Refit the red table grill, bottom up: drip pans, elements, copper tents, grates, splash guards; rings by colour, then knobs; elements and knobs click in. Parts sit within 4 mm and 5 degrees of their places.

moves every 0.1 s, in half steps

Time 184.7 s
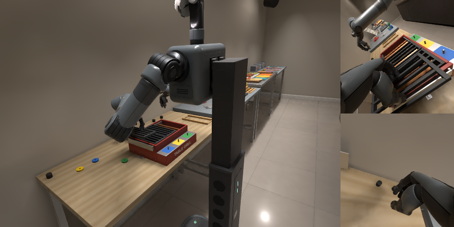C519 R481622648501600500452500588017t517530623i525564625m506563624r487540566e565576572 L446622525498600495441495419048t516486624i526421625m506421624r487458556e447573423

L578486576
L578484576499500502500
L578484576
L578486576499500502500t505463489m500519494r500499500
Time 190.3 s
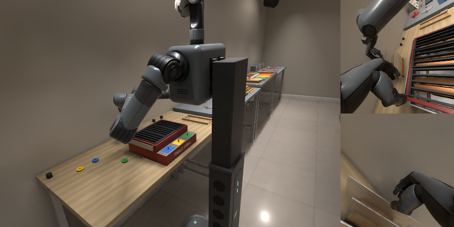C519 R408621597494600504408493539017t517530623i525564625m506563624r487540566e522569565 L430616533500600500506500400052t517488624i527419625m506419624r487460566e450576424

R475544504500496503500 L409494445500480500500
R493530502 L411494446500482500500
L411494446499484502500
L409494445499484502500
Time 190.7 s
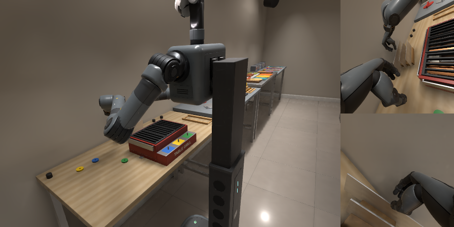C519 R406626597493600504408492538017t517530623i525564625m506563624r487540566e517567563 L410615521500600500520500402052t517488624i527419625m506419624r487460566e448572417

L407496444498486499500
L409496445498488499500
L409494445500490500500
L409496445500492500500
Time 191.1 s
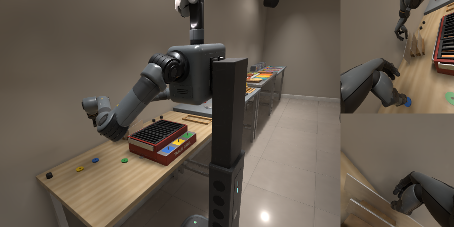C519 R406626597493600504408492538017t517530623i525564625m506563624r487540566e518568563 L390614509501600500528499404052t517488624i527419625m506419624r487460566e445567413

L411500446500492500500
L421514451500494500500
L435528459500496500500
L459540475
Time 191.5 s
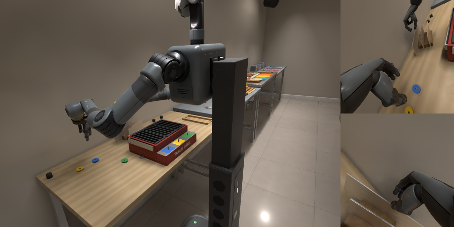C519 R406626597493600504408492538017t517530623i525564625m506563624r487540566e518568563 L374618500501600500532499405052t517488624i527419625m506419624r487460566e441563413

L480544487
L492530497
L500510500
hold
